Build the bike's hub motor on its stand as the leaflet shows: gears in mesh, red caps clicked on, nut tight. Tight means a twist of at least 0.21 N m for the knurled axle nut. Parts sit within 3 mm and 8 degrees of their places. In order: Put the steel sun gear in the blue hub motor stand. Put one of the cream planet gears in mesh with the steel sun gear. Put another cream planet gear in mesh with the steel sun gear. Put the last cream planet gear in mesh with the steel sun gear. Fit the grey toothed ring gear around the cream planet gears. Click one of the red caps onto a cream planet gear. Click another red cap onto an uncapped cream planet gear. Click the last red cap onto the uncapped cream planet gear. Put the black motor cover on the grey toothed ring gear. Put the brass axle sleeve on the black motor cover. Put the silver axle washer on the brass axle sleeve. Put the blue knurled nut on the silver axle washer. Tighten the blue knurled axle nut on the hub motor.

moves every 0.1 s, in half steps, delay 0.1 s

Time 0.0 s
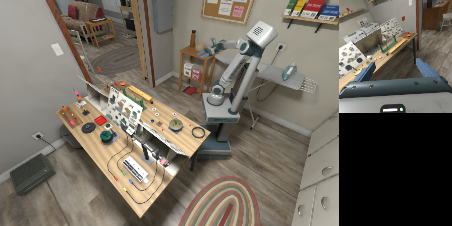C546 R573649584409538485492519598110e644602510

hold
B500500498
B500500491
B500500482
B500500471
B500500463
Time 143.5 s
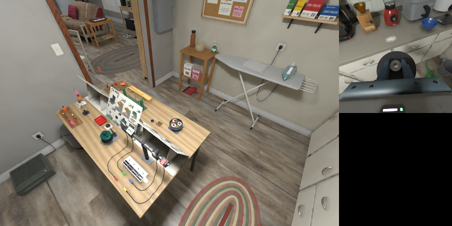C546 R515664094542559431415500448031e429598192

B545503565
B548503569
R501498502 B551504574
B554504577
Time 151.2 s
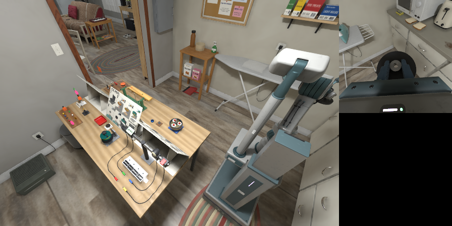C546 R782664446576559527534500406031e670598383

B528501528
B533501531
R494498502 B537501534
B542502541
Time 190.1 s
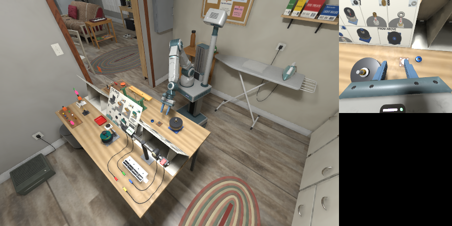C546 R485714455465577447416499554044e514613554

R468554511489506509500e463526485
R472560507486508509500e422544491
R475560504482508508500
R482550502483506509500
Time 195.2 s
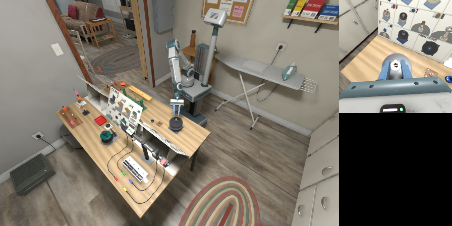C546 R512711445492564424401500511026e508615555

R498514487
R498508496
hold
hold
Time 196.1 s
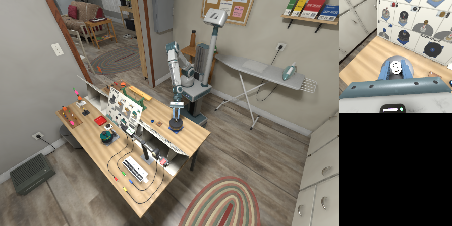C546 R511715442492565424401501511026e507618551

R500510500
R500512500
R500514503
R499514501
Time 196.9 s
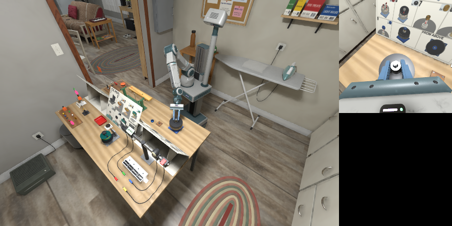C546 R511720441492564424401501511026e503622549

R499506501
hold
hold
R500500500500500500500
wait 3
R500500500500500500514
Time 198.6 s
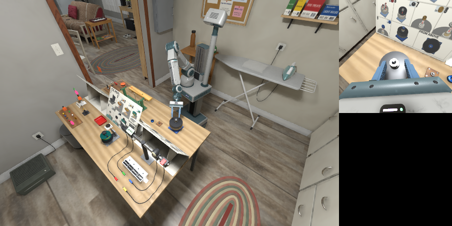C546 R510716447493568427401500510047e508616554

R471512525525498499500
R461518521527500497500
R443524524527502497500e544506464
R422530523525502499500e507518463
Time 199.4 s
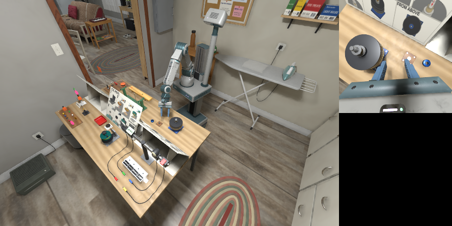C546 R488723456495588453401500511047e524616541

R475518515538502497500
R468518514537502496500
R454522515532502497500
R435526511527500497500
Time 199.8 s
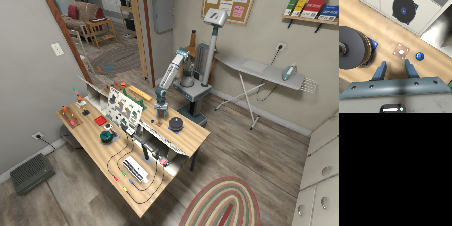C546 R479728460498598481401500513047e526624530

R415528506521500498500
R411526505515500498500
R428522504510498498500
R456512503
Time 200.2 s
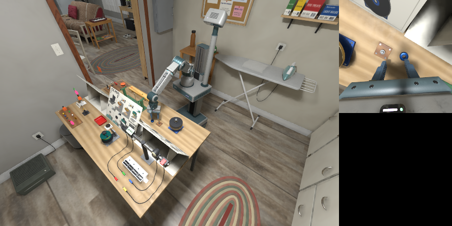C546 R465733462499600497401500513047e517638522

R482506502
hold
hold
hold
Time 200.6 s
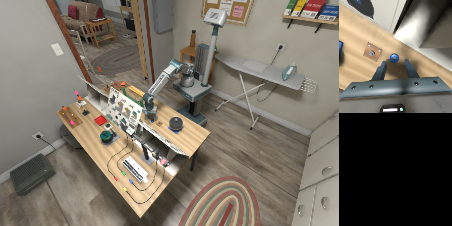C546 R457735462500600500401500512047e513642521

R501514499
R504528498500502500500
R506536500
R504534501
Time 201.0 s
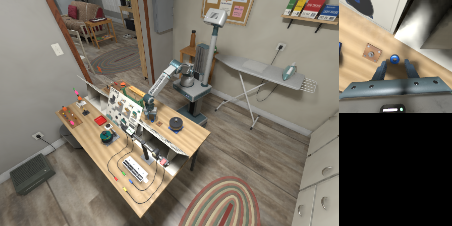C546 R458738462500600500401500513047e513643520

R501528501
R500524500
R499514501
hold
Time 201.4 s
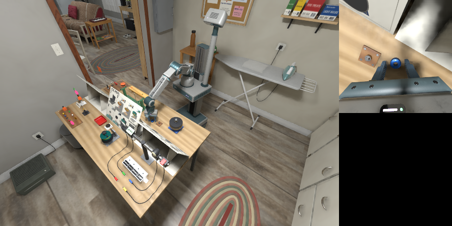C546 R458745462500600500401500513047e512646519

hold
R500500500500500500460
R500500500500500500460
R500500500500500500460
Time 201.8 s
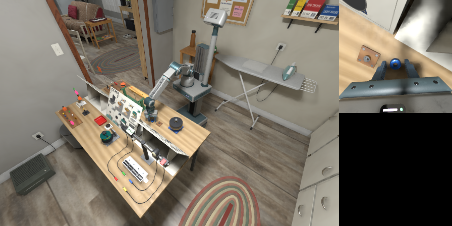C546 R458745462500600500401500513032e512646519

R500500500500500500490
R500500500500500500490
R500500500500500500490
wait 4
R500476500
R503452500
R517428496500498500500
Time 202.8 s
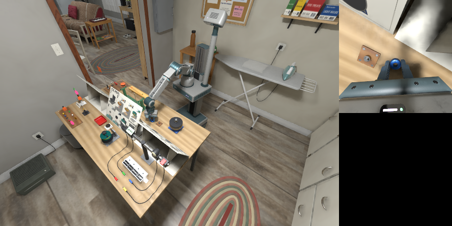C546 R458744462500600500401500513029e512645519

R534418490501496501500
R562420483503494500500
R584432480501492499500
R595448476500492500500
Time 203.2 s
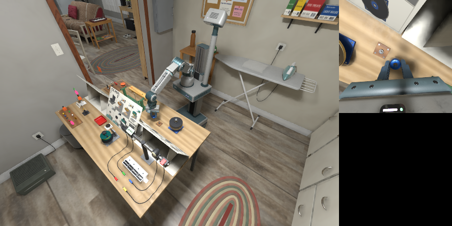C546 R465727460500600500401500511029e519637522

R602460475500492500500
R606468473501492499500
R606470473501492499500
R606472473500492500500
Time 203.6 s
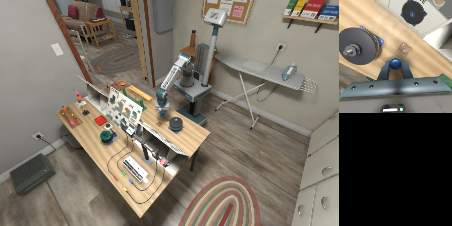C546 R487718455500600500400500505029e531629524

R602474475500492500500
R581478480500494500500
R556484486500496500500
R528492493
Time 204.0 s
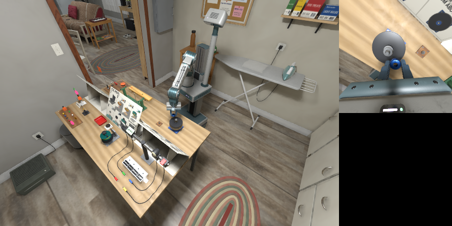C546 R506713450500600500400500500029e541626525

hold
hold
hold
R500502492
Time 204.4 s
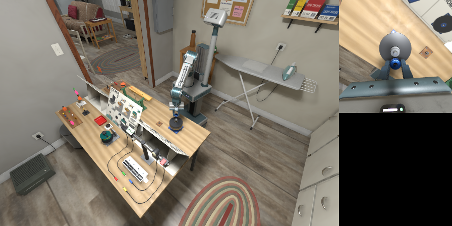C546 R511712448500600500400500498029e543626525

R499504483
R501506479
R501504482
R499502486
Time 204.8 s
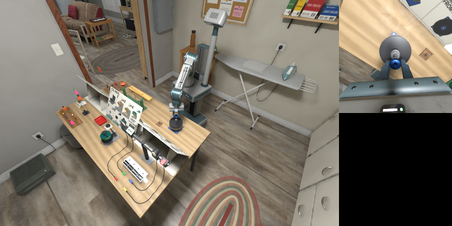C546 R511712445500600501400500498029e543628523

R498500493499494499500
R500498497499460499500
R500498500500422500500
R500500500500406500500
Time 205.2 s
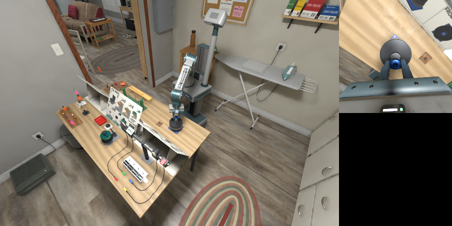C546 R511713443500600500401500486029e541629522

R500500500499404499500
R500498500499402499500
R500498500500402500500
R500500500500404500500
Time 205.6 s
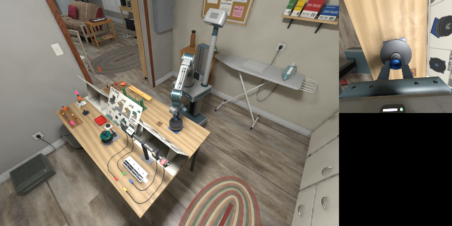C546 R511713443500600500434500425029e537629523

R499500501499404499500
R500498503499402499500
R500498500497402500500
R500500500499402501500
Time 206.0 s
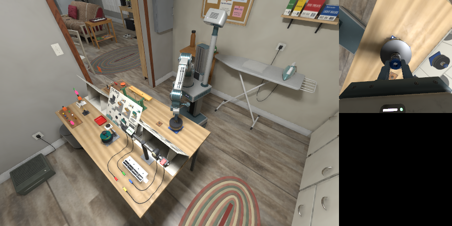C546 R511713443500600501501501400029e532628525

R500500500500410500500
R500500500500444500500
R500500500500480500500
R501500501500496500500
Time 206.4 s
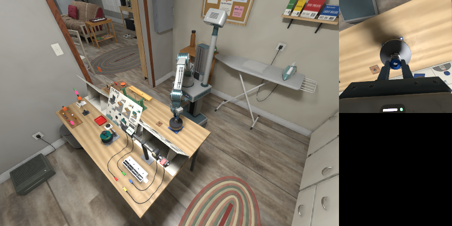C546 R511713443500600500557500418029e528629525

hold
hold
hold
R500504500
R501508501
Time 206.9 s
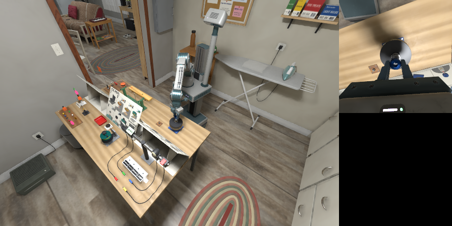C546 R511713443500600500559501419029e528629525

R500512500
R500510500
R500510500
R500508500
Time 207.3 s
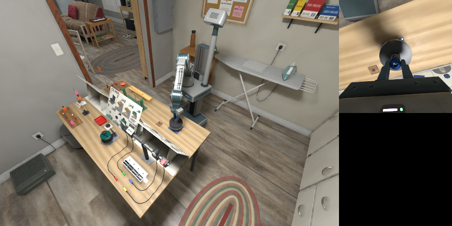C546 R511715443500600500559501419029e528629525

R500510500
R500514500
R501516501
R501510501
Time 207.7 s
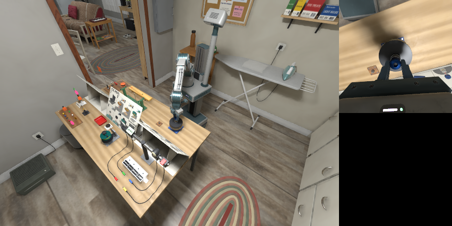C546 R511717443500600500558500419029e528630524

hold
hold
R502504504501546499500
R502504504501592499500
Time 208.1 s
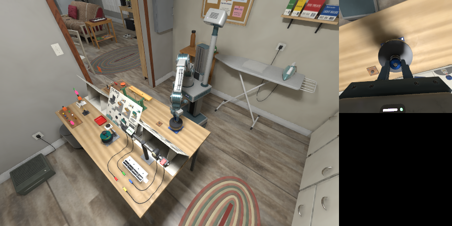C546 R511718443499600500558501419029e528630524

R503504503501610499500e520500496
R503504503501612499500
R501506501501614499500
R501506501501614499500
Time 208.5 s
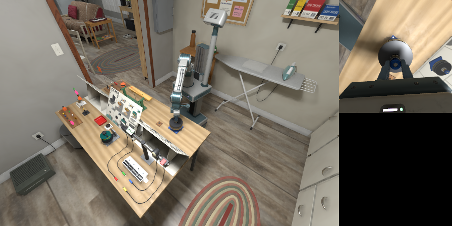C546 R511718443500600500489500401029e532630523

R501506501503614500500
R501506501503614500500
R501506501501612499500
R501508501501612499500
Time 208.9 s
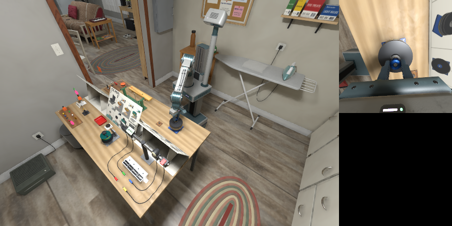C546 R511718443499600500419499441029e538630522

R501508501501614499500
R501508501503606497500
R501508501503568497500
R501508501501526499500
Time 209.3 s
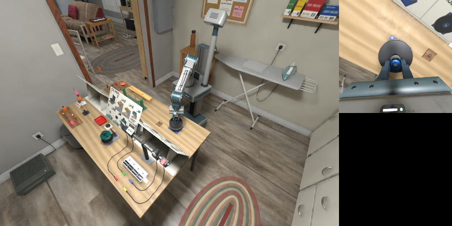C546 R511718443499600499400499509029e544631520

hold
hold
R500500500500500500500
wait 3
R500500500500500500514
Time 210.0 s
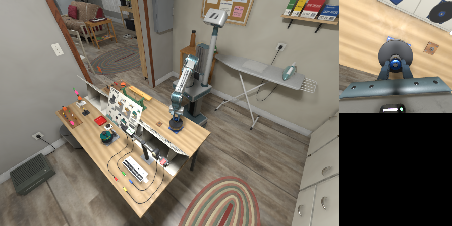C546 R511718443500600500404500529029e545632520

R500500500500500500510
hold
hold
R500500500500484500500
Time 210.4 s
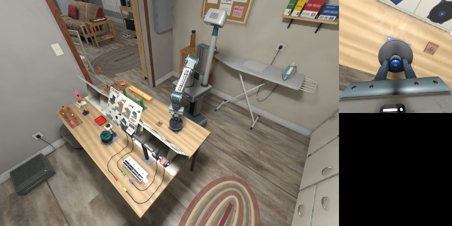C546 R511718443499600500404500529039e545632520

R500504500501440499500
R499506501500404500500
R499504501499390499500
R501498501499388499500
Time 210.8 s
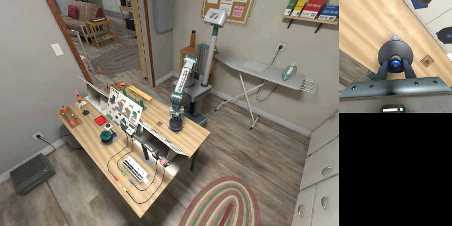C546 R511719443500600500402500480039e542631520

R500498500500388500500
R500500500499388501500
R500500500499388499500
R499498501499388499500
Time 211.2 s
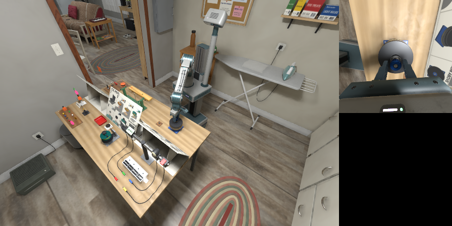C546 R512719443499600500449500414039e536630522

R499500501500388500500
R501500501500386500500
R500500500499388499500
R499498501499388499500
